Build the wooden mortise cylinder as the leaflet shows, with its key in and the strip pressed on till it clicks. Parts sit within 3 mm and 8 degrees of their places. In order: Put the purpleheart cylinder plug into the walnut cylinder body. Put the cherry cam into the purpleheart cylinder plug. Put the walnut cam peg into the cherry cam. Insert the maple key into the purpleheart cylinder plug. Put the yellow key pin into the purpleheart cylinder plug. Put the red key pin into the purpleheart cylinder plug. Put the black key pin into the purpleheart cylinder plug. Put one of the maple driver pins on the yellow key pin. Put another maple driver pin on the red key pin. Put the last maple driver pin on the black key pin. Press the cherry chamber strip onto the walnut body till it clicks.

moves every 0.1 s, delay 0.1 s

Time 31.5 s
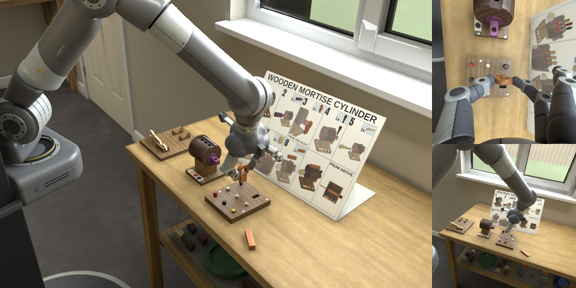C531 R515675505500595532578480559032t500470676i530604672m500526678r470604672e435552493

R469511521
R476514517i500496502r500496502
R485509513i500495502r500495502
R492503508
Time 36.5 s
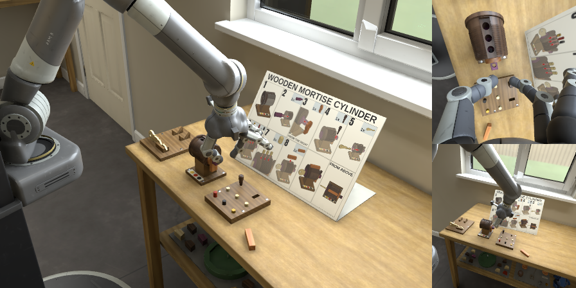C531 R508673514504597525593488534024t500475675i530622660m500522677r470622659e426547501

R514508495495517502500t500499501r500503498
R514508495495517502500i500502499
R513509496495517502500
R512509496496516501500r500501499
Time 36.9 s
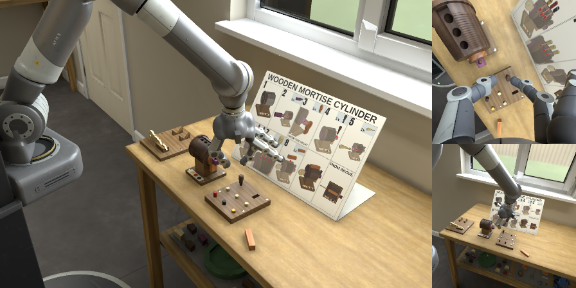C531 R514676511506598517599493508026t500474676i530625657m500524678r470623658e431550506

R510509497496513501500
R507511498497509501500i500501499
R503513499i500502498
R501513499500501500500
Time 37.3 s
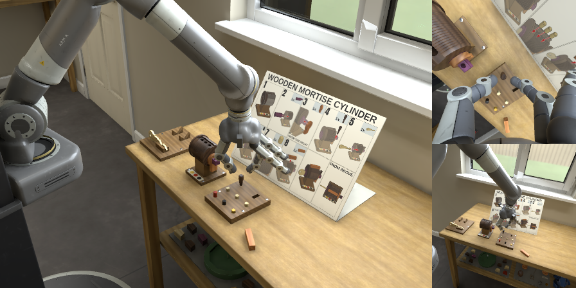C531 R517681510506599512600495494026t500474676i530623659m500524678r470623659e434553509

R500512499
R500510500
R500508501
R500506500
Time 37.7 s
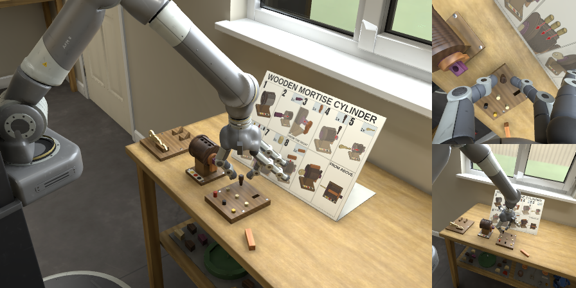C531 R518686510506599512600495494026t500474676i530623659m500524678r470623659e436555510

R499504500
R499502500
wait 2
R501499499t500502500i500502498m500498500
Rt500506498i500499500m500491497r500499500
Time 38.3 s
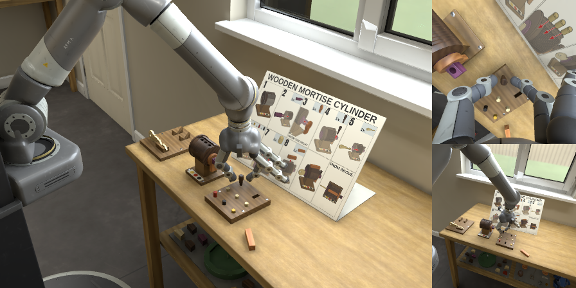C531 R517687510506599512600494494026t500474676i530623659m500524678r470623659e437556510

Rt500505500i500502498m500496500r500502498
R500500500500501500500t500504500m500497501
Rt500503501m500499502
R500500500500500500500t500504501m500496501
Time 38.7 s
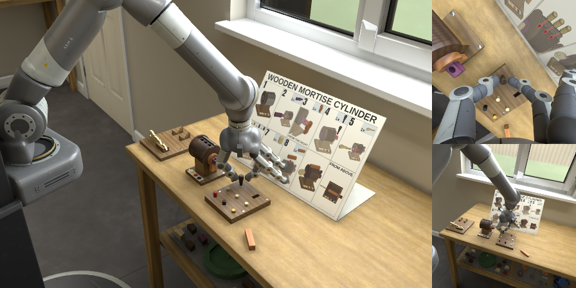C531 R518687510506599512600494493017t500479676i530621660m500519678r470621660e437556510

Rt500504500m500495500
Rt500505500m500494500
Rt500504498m500493497r500502498
Rt500510495i500499501m500483492r500499501
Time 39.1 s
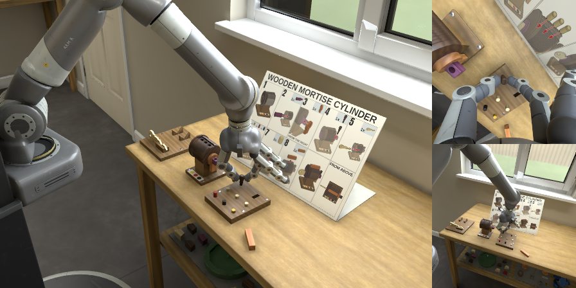C531 R518687510506599512600494494012t500482676i530622660m500516679r470622659e437556510

Rt500516492i500495504m500475487r500495504
R500496500t500517493i500492506m500475488r500492506
R500492500t500517493i500491506r500491507
R500489500i500492506r500492506
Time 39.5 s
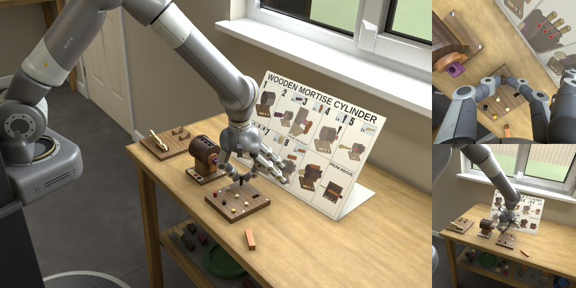C531 R518686510506599512600494494009t500483675i530615665m500515678r470615665e436555510

R499488500i500492505r500492505
R498490501500498500500i500492505r500495503
R496492502500495500500r500496503
R492490504500491500500i500494503r500494503
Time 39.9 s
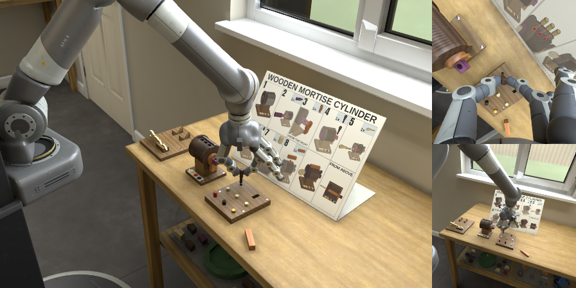C531 R517682510506599512600494495008t500483675i530606671m500515678r470607670e434554509

R488486506500487500500i500494503r500496502
R486482507500483500500r500501499
R484481507500481501500i500495502
R484480507500481501500
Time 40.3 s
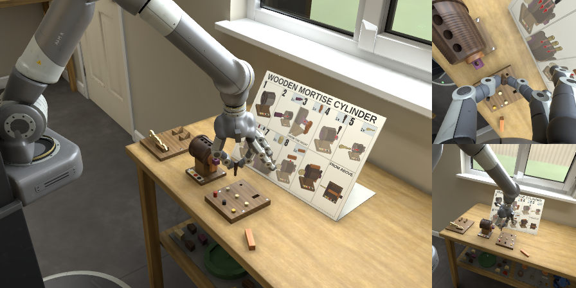C531 R513676513504599513599494514008t500483675i530600674m500515678r470599676e429550507

R484480508500481500500i500496502
R483482509500482500500
R484484508500483501500
R487488507500484501500
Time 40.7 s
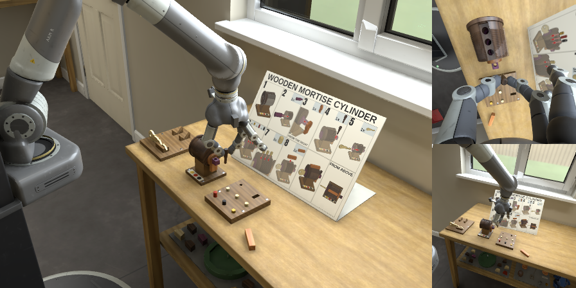C531 R505667516501599514591493542008t500483675i530595676m500515678r470603674e422545505

R490493505500488500500
R493500503500492500500
R496504502500496501500
R499504501
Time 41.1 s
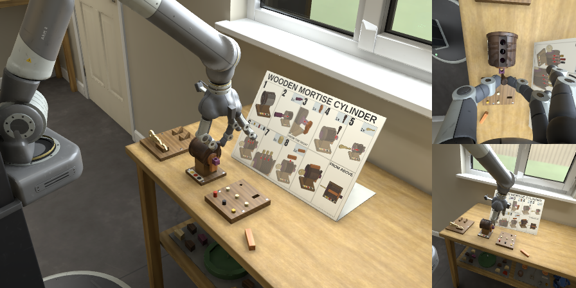C531 R500664518498599514581493558008t500483675i530595677m500515678r470603673e418543504

hold
R500500500500500500500
hold
hold
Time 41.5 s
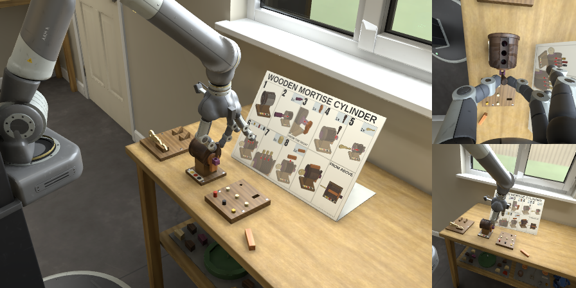C531 R500665518497599514580494559008t500483675i530595677m500515678r470603673e419543504

R498501500501500498500
R496503501502500497500
R496505501502500496500
R497507501502500496500
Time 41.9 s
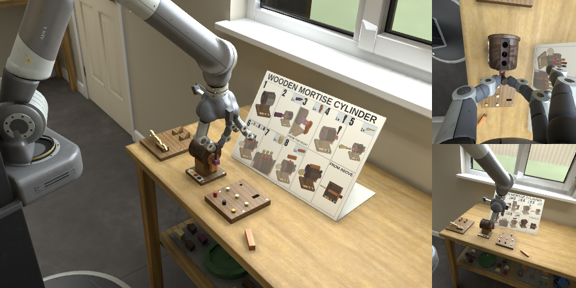C531 R499667519501599516580490559008t500483675i530595677m500515678r470603673e417542503

R498507501
R500507501t500512495m500481492r500504498
Rt500504499m500493498r500501499
R500502500t500499500m500501500r500499500
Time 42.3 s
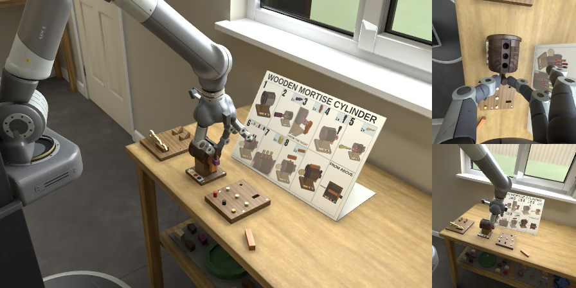C531 R499669519503599517580488559009t500483675i530595677m500515678r470604673e417542503

R499499500t500498500m500502500r500499501
R500496500t500499500m500499500r500496502
R500490500t500499500m500500499
R500486500t500499500i500504498r500501500
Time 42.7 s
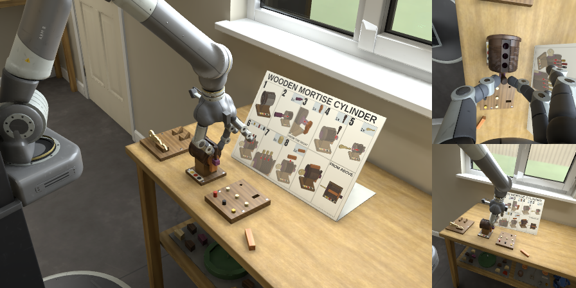C531 R499668519503599517580488559013t500481676i530595677m500517678r470601674e416542503

R500488500m500501499r500502499
R500493500i500512494m500501500r500509495
Ri500517490r500514491
Ri500516490r500512492
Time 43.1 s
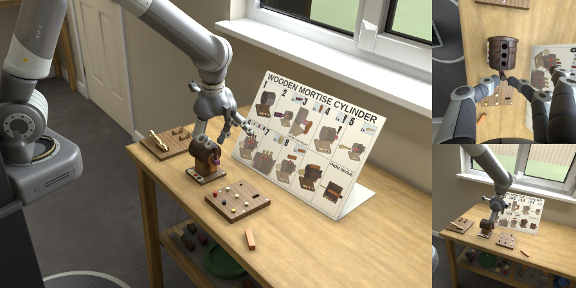C531 R499663519503599517580488559014t500480676i530603673m500518677r470606671e414541502

Ri500515490r500513490
Rt500499500i500512491
Rt500504500i500509492m500497500r500509492
R500500500499500501500m500496500
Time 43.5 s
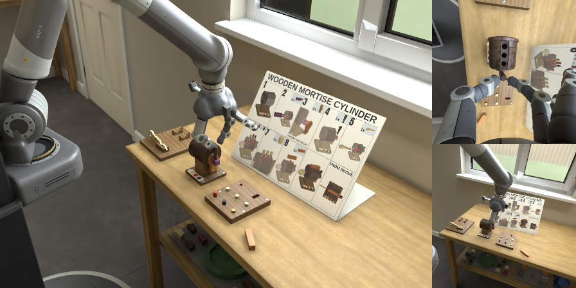C531 R499663519503599517580488559014t500480676i530623659m500517678r470621660e414541502

R501501500499500502500t500504500i500502498
R501501501499500502500t500504500m500496500
R500501500498500502500t500504500m500496500
R500500500498500502500t500504500
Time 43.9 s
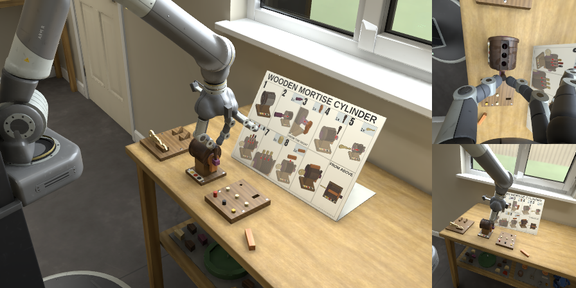C531 R499664519500599515580491559005t500485676i530621660m500513678r470621661e415542503

R501501501499500502500t500504500m500496500
R500505501499500502500t500504500m500496500
R500509500t500504500m500496500
R500513500t500504498i500502498m500493497r500503497
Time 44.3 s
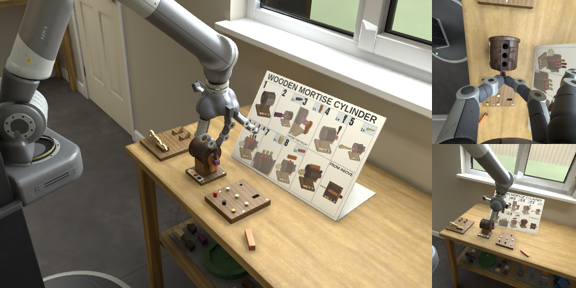C531 R499665519498599513580494559000t500489676i530622660m500510678r470621661e417543504

R500517500i500500499r500502498
R499518500i500499500r500501499
R499516501r500501499
R499511500
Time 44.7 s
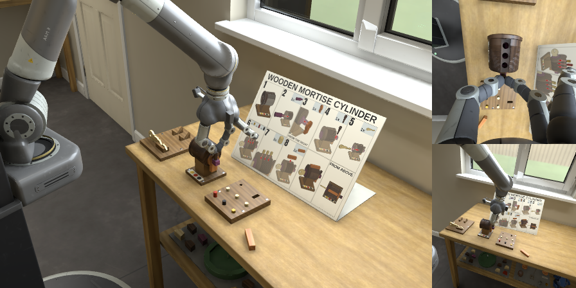C531 R499669519498599513580494559000t500489675i530617663m500510677r470619662e420544505

hold
hold
R499506500t500502500i500503498m500497499r500502499
R499503500t500500501i500501500m500499500r500501500
R499499500t500498500m500501500
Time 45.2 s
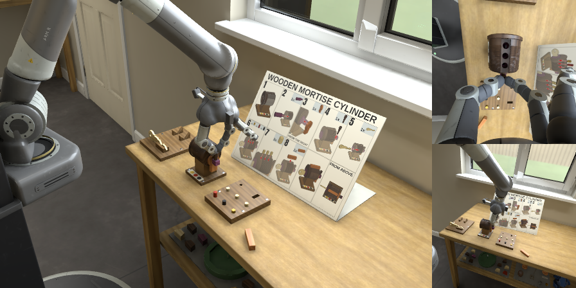C531 R499669519498599513580494559000t500489675i530616664m500510677r470618663e420544505

R499495501t500497500m500503500
R499491501t500495500m500504500
R497487502t500491500i500504497m500508500r500502498
R491481509499500499500t500492501i500507495m500507501r500505496
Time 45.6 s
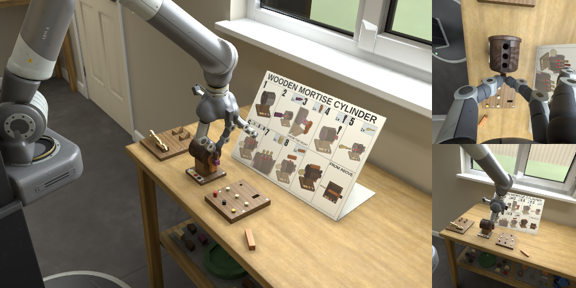C531 R499666519498599513580494559005t500486675i530615665m500514677r470618663e419543504

R484478517498500498500t500494501
R475485526496500497500t500496501i500506495m500503501
R469495532495500496500r500505496
R466505535494500496500i500503497
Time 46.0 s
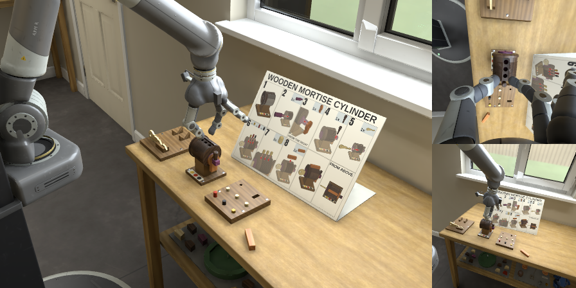C531 R490659528501600509580494560018t500479676i530623659m500520678r470621660e408539504

R465511536494500497500r500503497
R466514537494500497500
R466515536495501496500
R465516536495501496500
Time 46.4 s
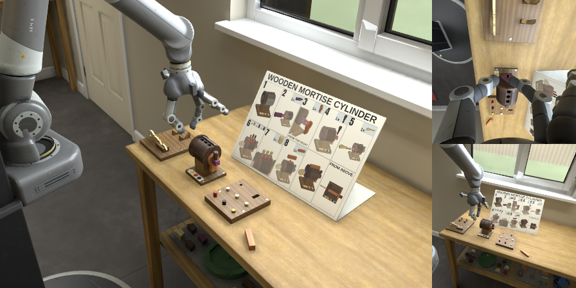C531 R473665545508600499580494559019t500478676i530624657m500520678r470624657e398537508

R465516535495500496500
R466517536495500496500
R466516536494500496500
R466517536494500496500
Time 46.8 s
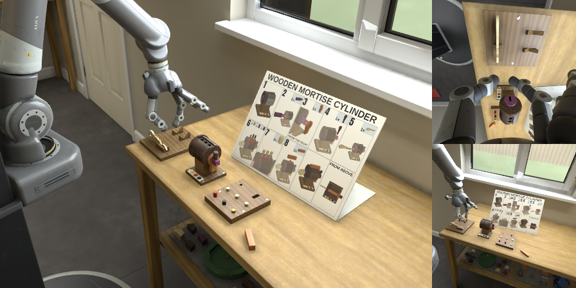C531 R460671559514599492580494560019t500478676i530624657m500520678r470625657e396537513

R467516535495501496500
R470515530496501497500
R477513523497500498500
R487512514498500499500
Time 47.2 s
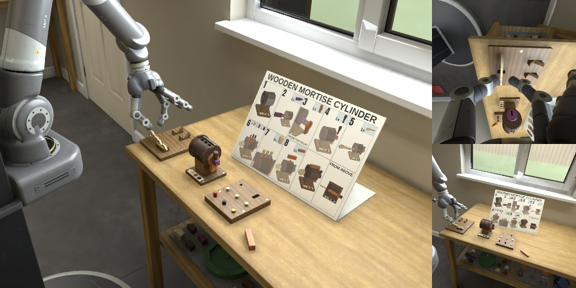C531 R446678573519597484580494560019t500478676i530624657m500520678r470625657e396540524

R494510506
R498506501
hold
hold
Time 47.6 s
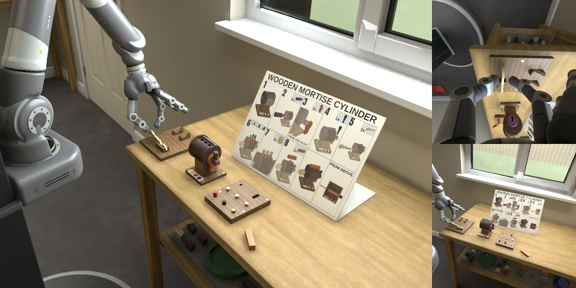C531 R443682575520596482580494559019t500478676i530624657m500520678r470625657e396542529

R500500500
R500501500
R500504500
R500509500
R500514501
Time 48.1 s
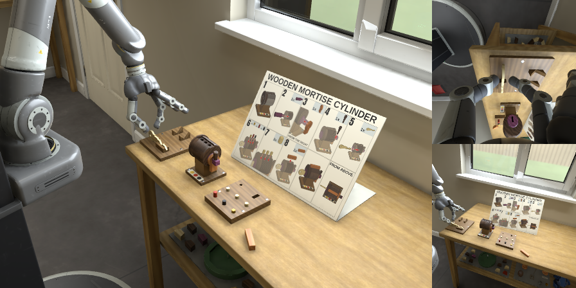C531 R443682575520596483580494560019t500478676i530624657m500520678r470625657e397543530

R500517501
R500515500
R500510499t500504500m500496500
R500505500t500505500m500495500
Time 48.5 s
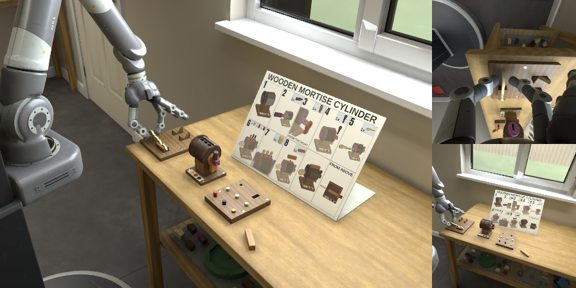C531 R443689575520596482580495560019t500478676i530624657m500520678r470625657e399545535

Rt500505500m500495500
Rt500505500m500495500
Rt500505500m500495500
Rt500505500m500495500
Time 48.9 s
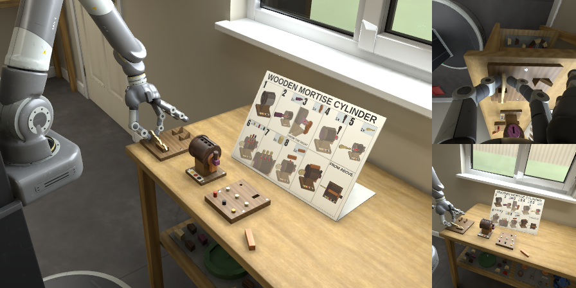C531 R443690576520596483580494560007t500483676i530624657m500514678r470625657e399546535

Rt500505500m500495500
Rt500505498i500499501m500492497r500499501
Rt500515492i500495505m500476487r500494505
Rt500525486i500493506m500462476r500493506
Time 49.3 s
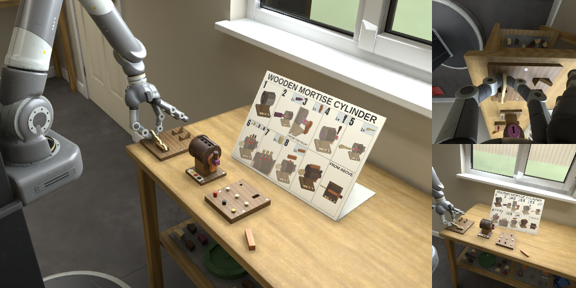C531 R443690575520596483580494560002t500486676i530624657m500511679r470624657e399546535

Rt500528484i500493506m500459472r500492506
Ri500492506m500459473r500492506
Ri500492506r500492506
R500499500i500492506r500492505
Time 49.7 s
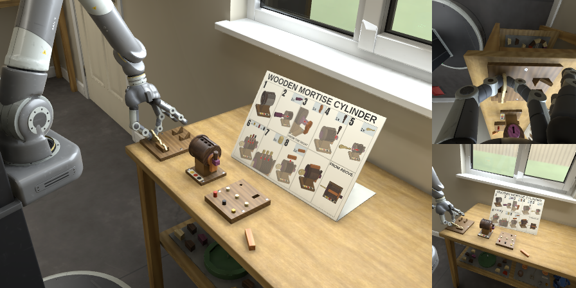C531 R443690575520596483580494560000t500488675i530617664m500510677r470616664e399546535

R500494500i500492505r500492505
R501489499i500492505r500492505
R504490497r500492505
R509493495i500494503r500492505
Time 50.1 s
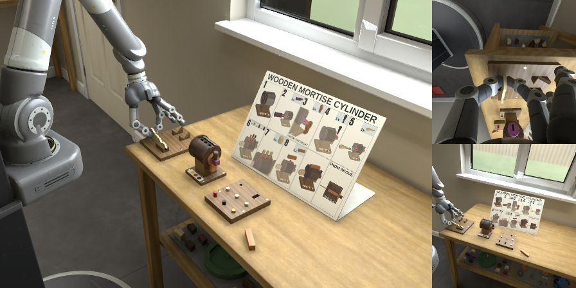C531 R443688575520596483580494560000t500488675i530606671m500510677r470606670e398545533

R517492491r500493504
R524489486i500496502
R532489481i500495502r500498501
R537490479501500499500
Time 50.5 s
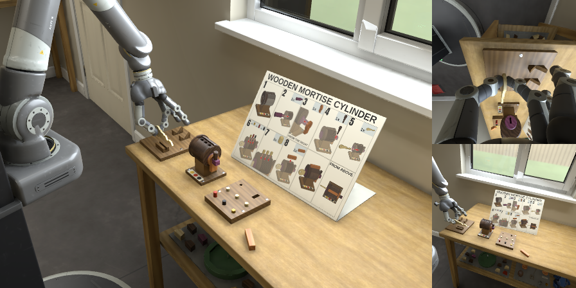C531 R450684571520596483580494560000t500488675i530600674m500510677r470598675e400543530

R535492480
R530494483i500497501r500499500
R520497488
R511499491
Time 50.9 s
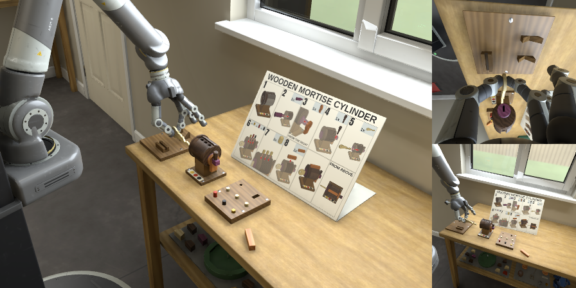C531 R467680563520597484580493560000t500488675i530595676m500510677r470596676e404543525

R504500495r500498500
hold
hold
hold
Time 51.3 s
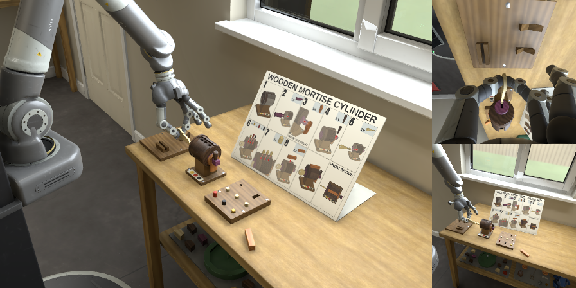C531 R468680561521597484580493560000t500488675i530594676m500510677r470594676e404543525

R500500498501500499500
R500500496502499497500
R502500494503499496500
R503500493503499497500
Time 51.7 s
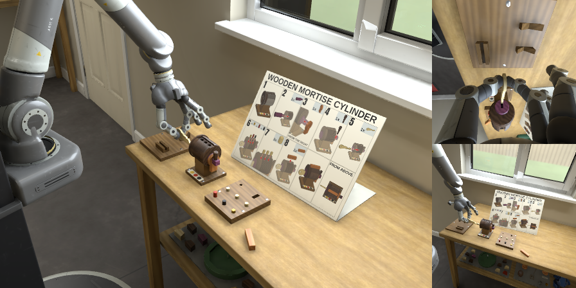C531 R468680560523596485579491560000t500488675i530594676m500510677r470594676e403542524

R505500492
R508501489
R511501486
R512501483
